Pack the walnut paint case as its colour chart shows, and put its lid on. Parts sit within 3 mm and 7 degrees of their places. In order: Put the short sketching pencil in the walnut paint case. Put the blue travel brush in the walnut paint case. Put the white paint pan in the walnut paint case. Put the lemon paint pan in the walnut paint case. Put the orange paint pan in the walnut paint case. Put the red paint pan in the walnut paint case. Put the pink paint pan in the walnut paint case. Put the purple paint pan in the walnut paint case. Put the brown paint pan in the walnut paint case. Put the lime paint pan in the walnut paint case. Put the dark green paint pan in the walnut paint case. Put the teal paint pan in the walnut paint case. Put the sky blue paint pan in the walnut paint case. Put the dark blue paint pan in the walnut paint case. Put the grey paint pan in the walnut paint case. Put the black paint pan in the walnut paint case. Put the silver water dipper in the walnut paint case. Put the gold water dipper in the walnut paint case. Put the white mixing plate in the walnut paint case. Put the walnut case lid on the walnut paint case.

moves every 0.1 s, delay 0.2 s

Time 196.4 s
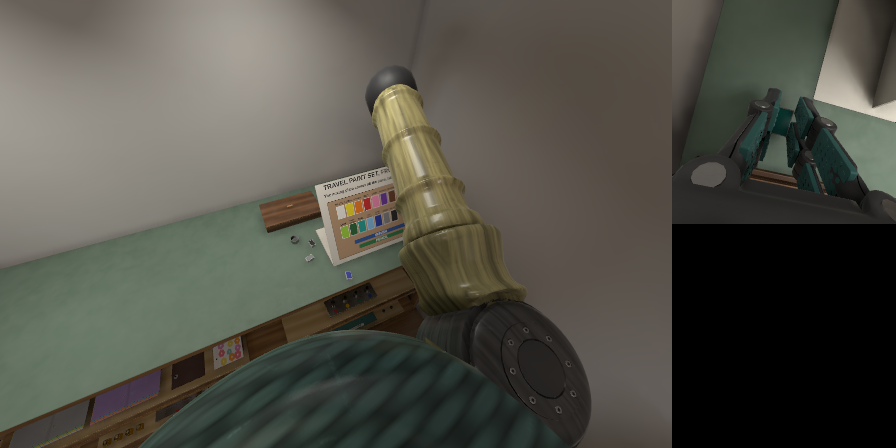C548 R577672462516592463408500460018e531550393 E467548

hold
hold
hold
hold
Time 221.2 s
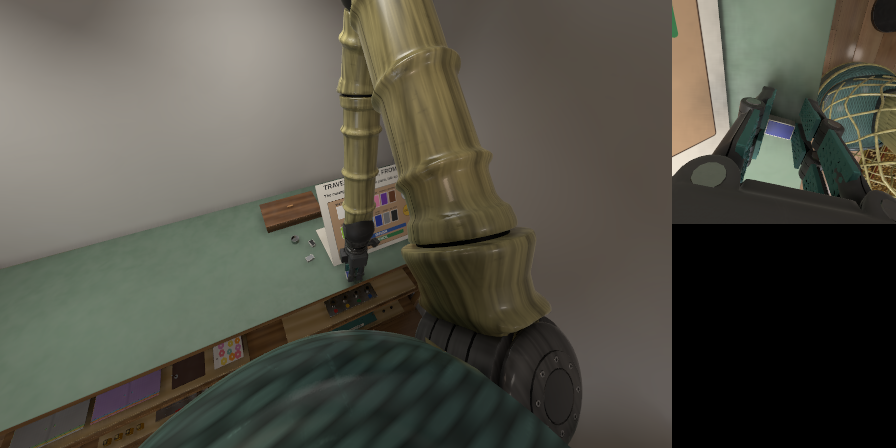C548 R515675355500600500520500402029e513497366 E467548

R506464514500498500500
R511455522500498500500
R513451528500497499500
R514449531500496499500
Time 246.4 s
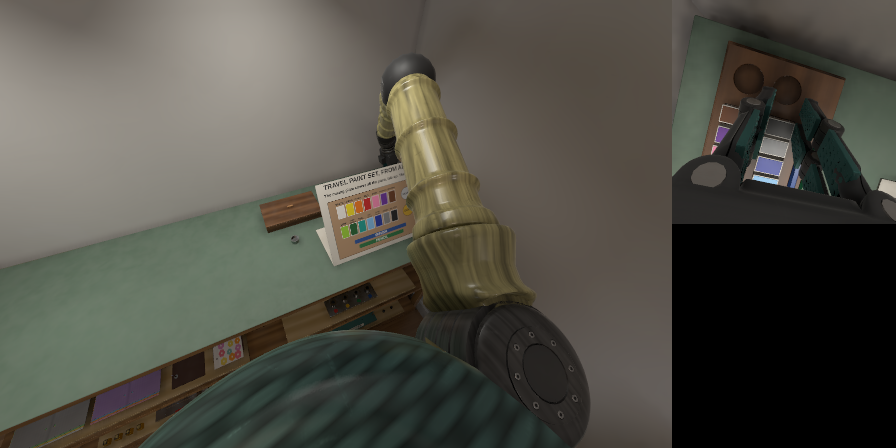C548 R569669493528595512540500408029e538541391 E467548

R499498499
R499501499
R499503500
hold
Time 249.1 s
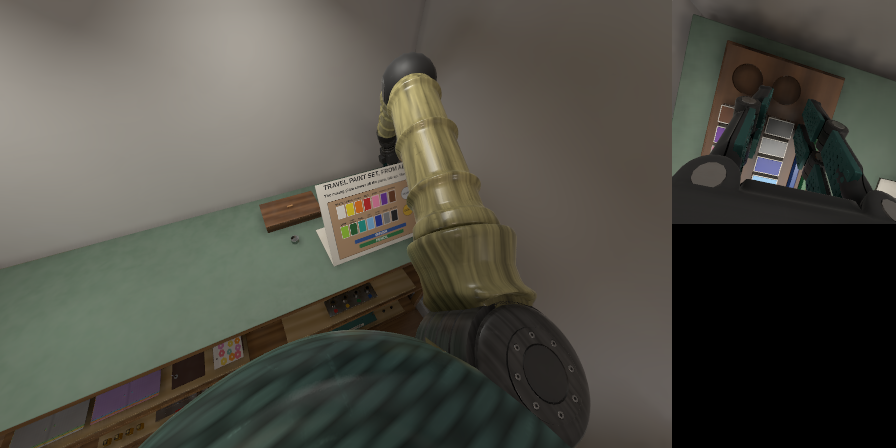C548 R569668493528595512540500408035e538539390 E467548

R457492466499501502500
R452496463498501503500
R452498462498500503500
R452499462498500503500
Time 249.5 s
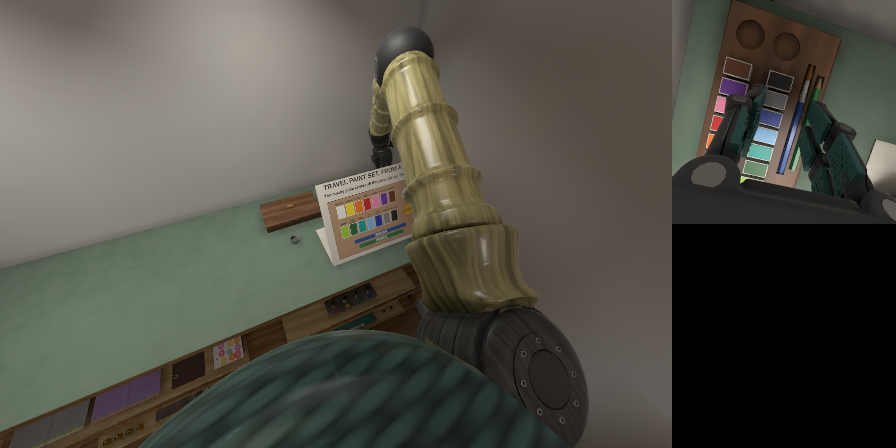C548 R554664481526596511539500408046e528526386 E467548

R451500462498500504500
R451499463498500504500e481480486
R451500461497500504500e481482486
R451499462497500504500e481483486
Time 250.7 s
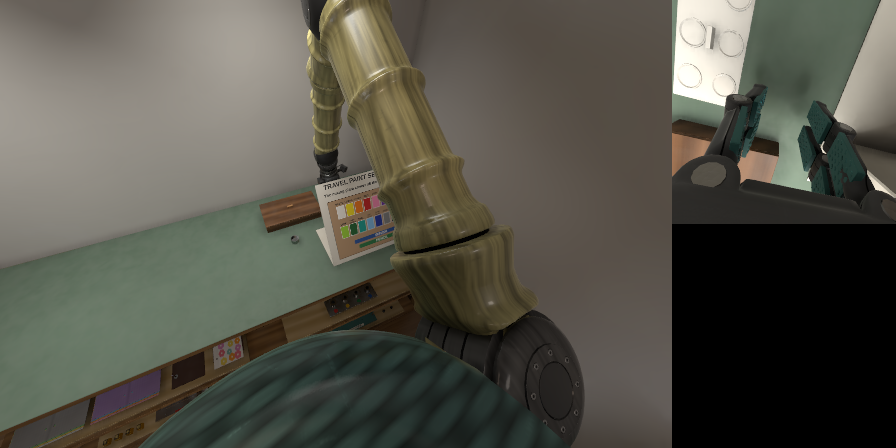C548 R492664432510599504539500408046e498505366 E467548

R453500460498500504500e482493485
R455499459498500503500
R458499457498500503500
R466501456498500503500
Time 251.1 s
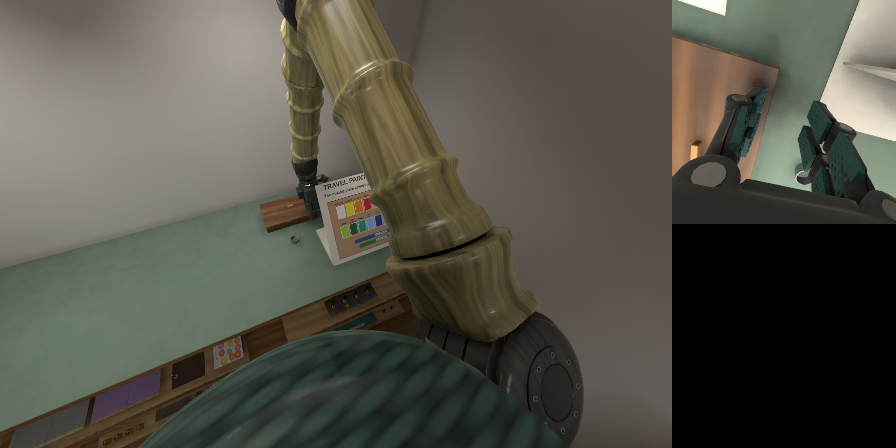C548 R471664415504600502539501408046e489501359 E467548

R479504457
R491508465499500502500
R497512479
R500512491
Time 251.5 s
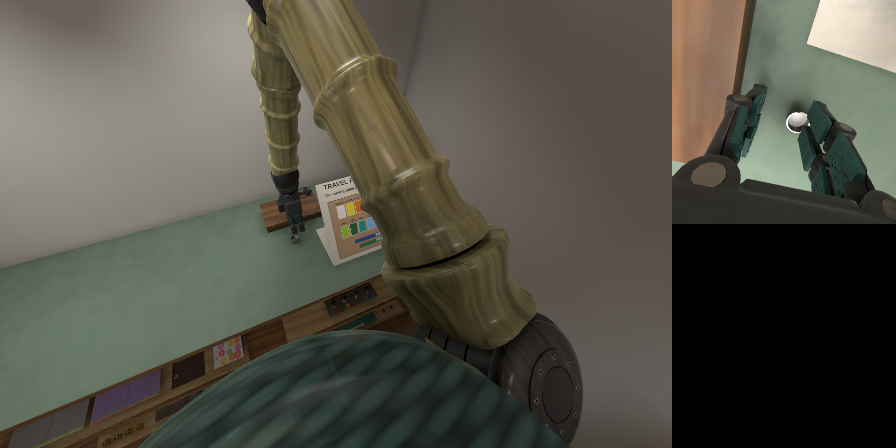C548 R459665397501600501539500408046e482498352 E467548

hold
R499501500
hold
hold
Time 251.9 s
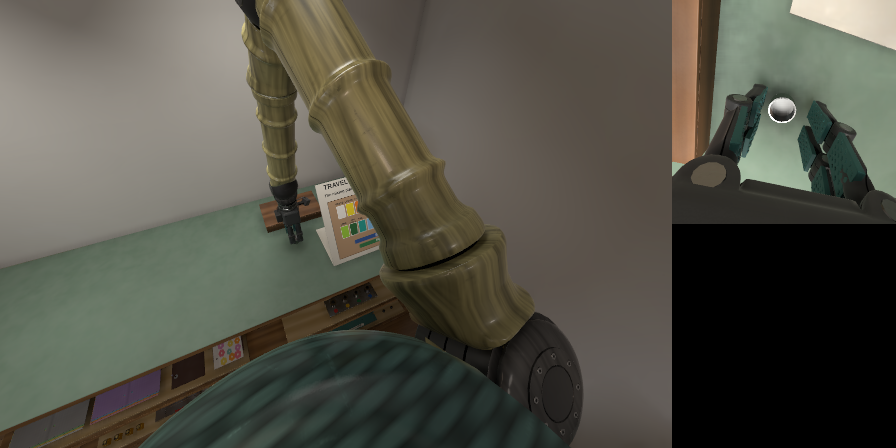C548 R459669393500600500539500408046e482500353 E467548

R500509501
R500516501
R500514500
R500506500
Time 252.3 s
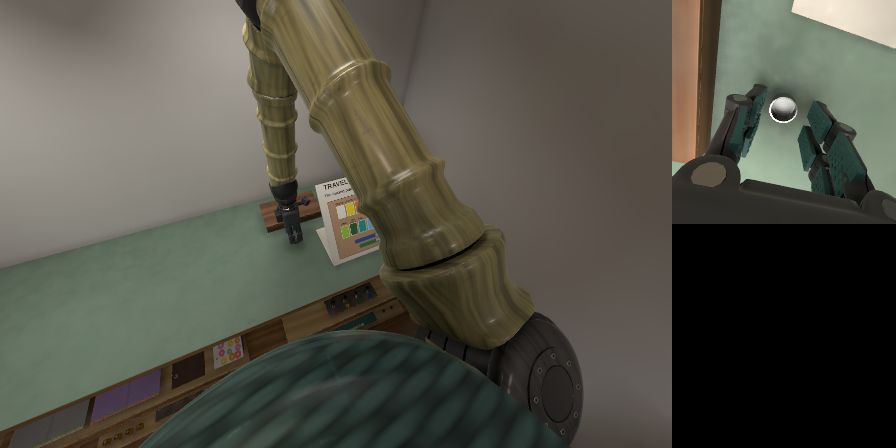C548 R458671394500600500539500408046e481503355 E467548

hold
R500499499500500500479
hold
hold
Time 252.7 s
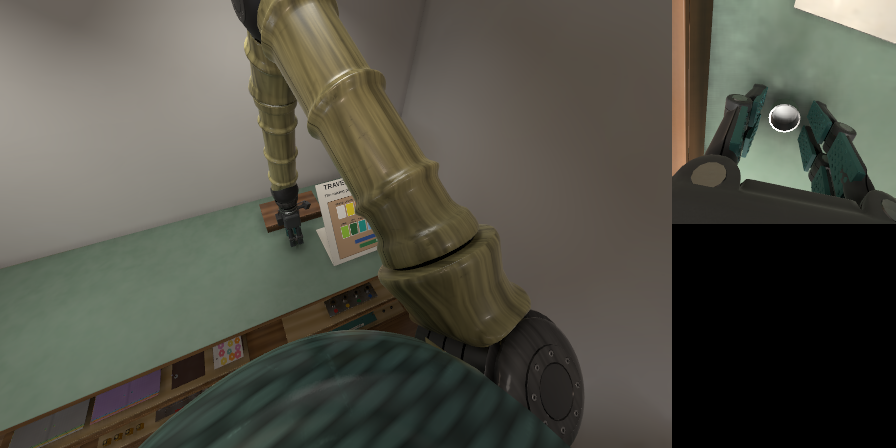C548 R458674394500600500539500408046e480504356 E467548

R500500500
hold
hold
R500495500500500500490
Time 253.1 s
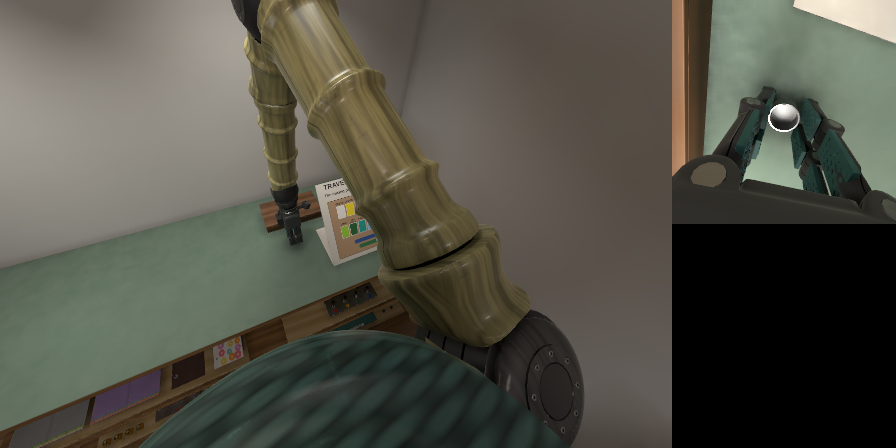C548 R458674394500600500539500408029e480504356 E467548

R500489500
R498475503
R494465510e510478489
R487469527
R484481543
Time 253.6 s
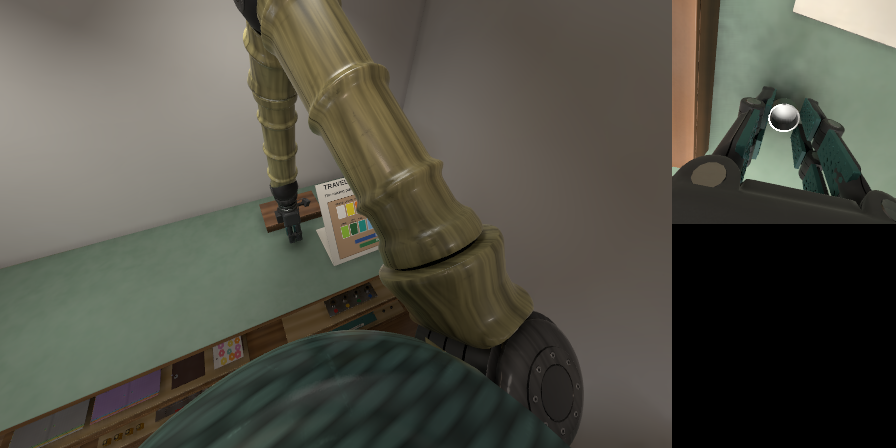C548 R458667395500600500539500408029e483498352 E467548

R499493552
R521499552
R537500547
R544499544e536508525
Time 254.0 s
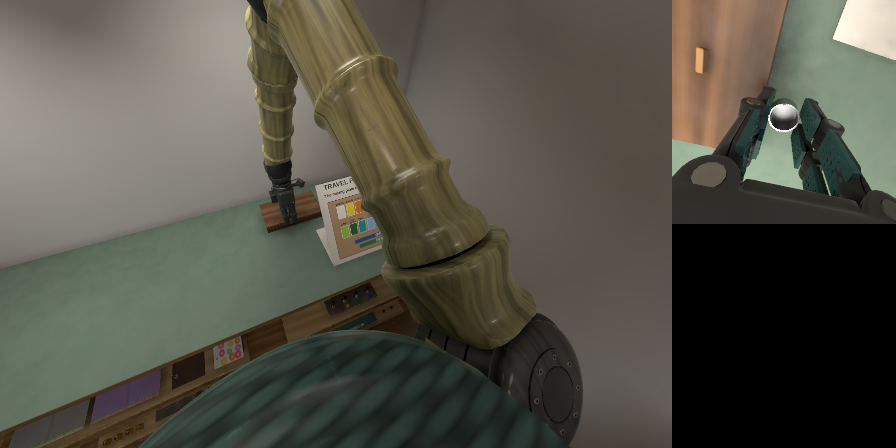C548 R456660413501600499539499408029e488501358 E467548

R546500540e537508523
R546500538e536508521
R547500537
R549500537
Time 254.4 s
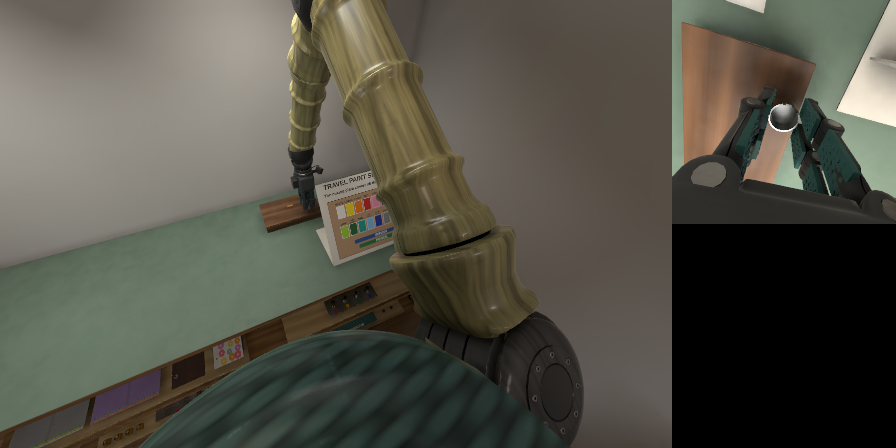C548 R474659432500600500539500408029e504505368 E467548

R549500537
R548499537
R548499537
R548500537e536516515
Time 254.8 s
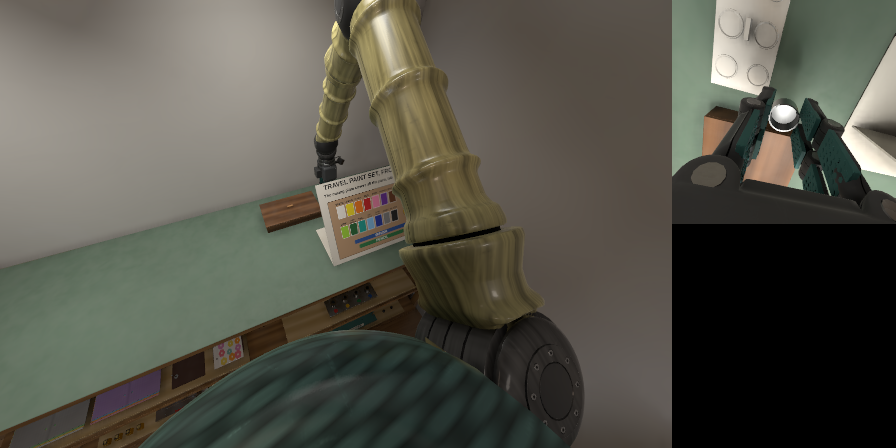C548 R495660448500600500539500408029e518510376 E467548

R548500537
R549500537
R548499537
R547499536
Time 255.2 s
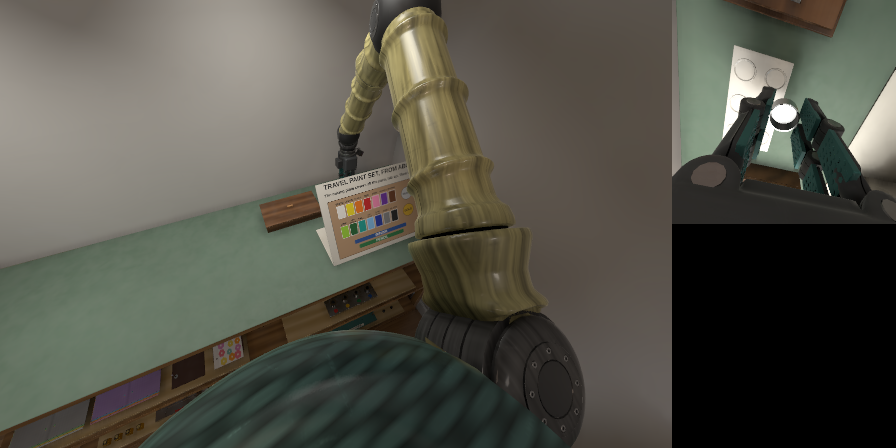C548 R516659464500600499539500408029e533517382 E467548

R547499536
R548500536
R548500538e530533512
R548501537
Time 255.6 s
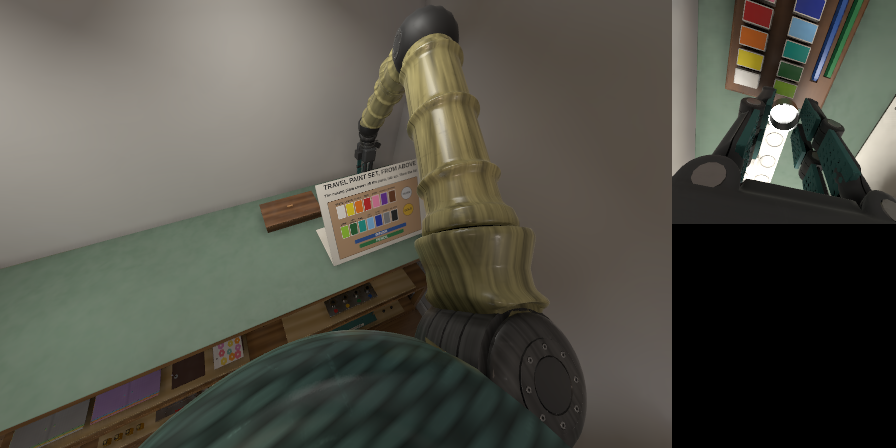C548 R537659480500600499539499408029e545528387 E467548

R548503536
R546504535501499500500
R541507532
R535510527
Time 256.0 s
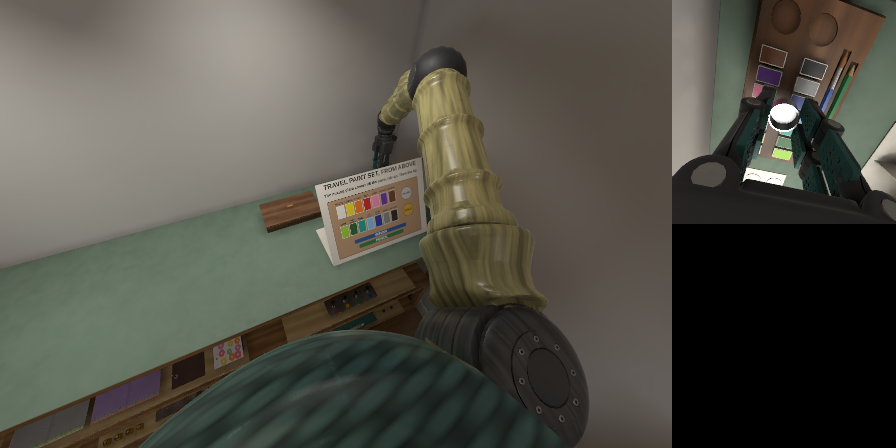C548 R558660496500600499539499408029e556547392 E467548

R524512518
R512512510
R504507504
hold
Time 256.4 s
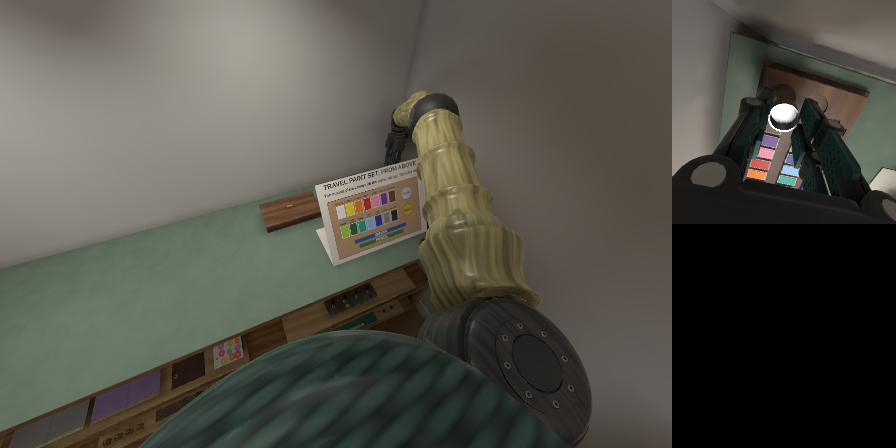C548 R571665506500600499540499408029e559566394 E467548

hold
hold
R497497497
hold
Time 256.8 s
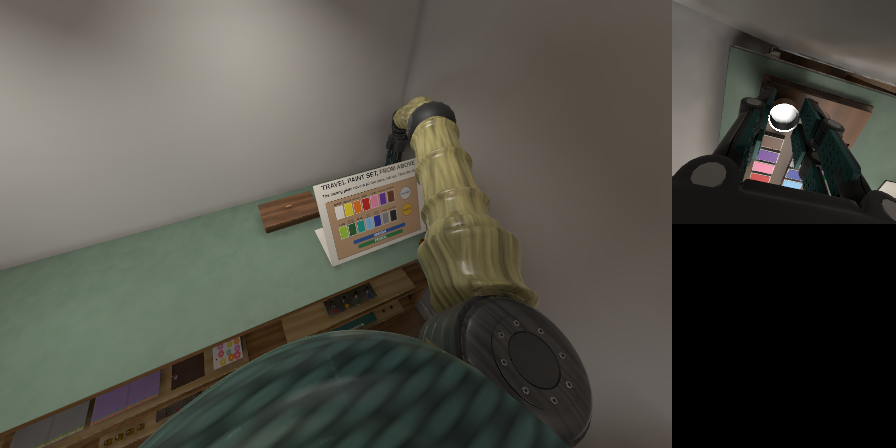C548 R571667506500600500540500408029e557565393 E467548

R498498497
R497498496
hold
R499500498
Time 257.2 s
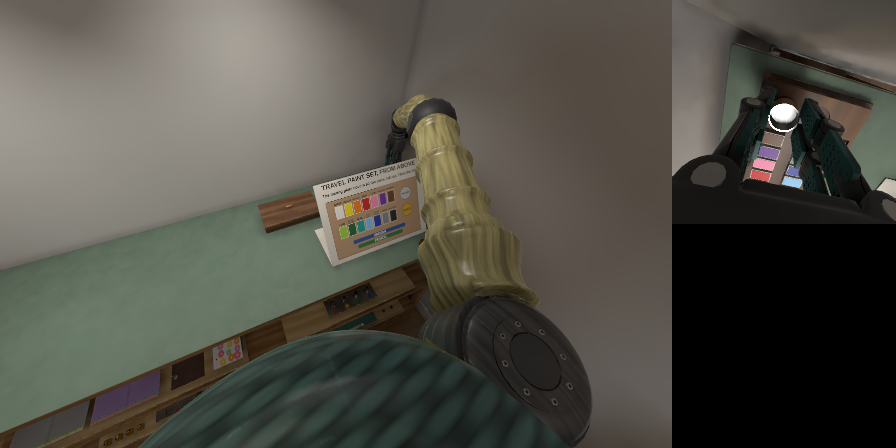C548 R570666506500600500540500408029e557564393 E467548

hold
hold
hold
R501503500
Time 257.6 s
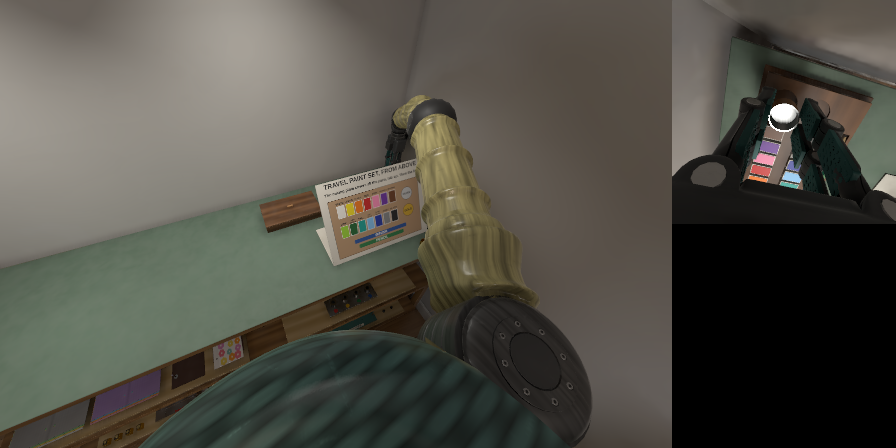C548 R572665506500600500540500408029e560565395 E467548

R498502499
R497502498
R498501498
hold
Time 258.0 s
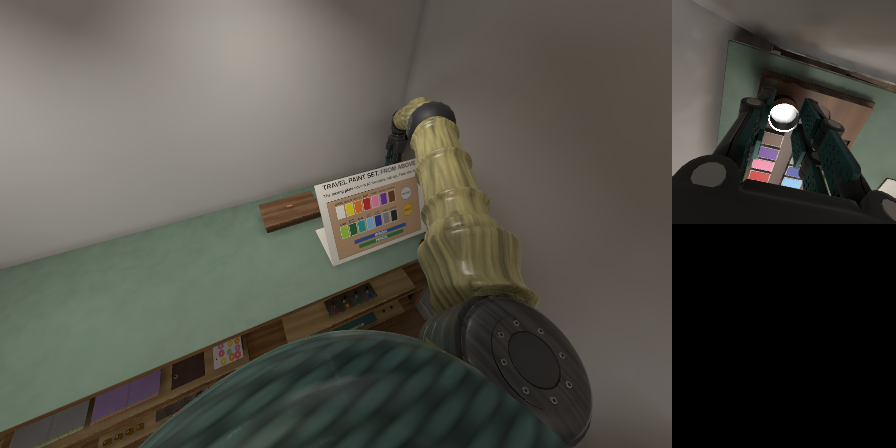C548 R571668506500600500540500408029e558566394 E467548

R499499498
hold
hold
R500500499
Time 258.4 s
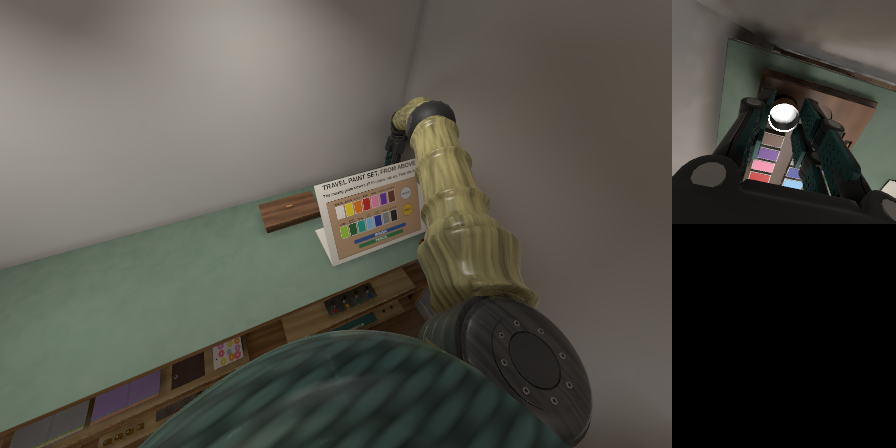C548 R571668506500600500540500408029e558566394 E467548

hold
R502501500
R503501501
R502501501
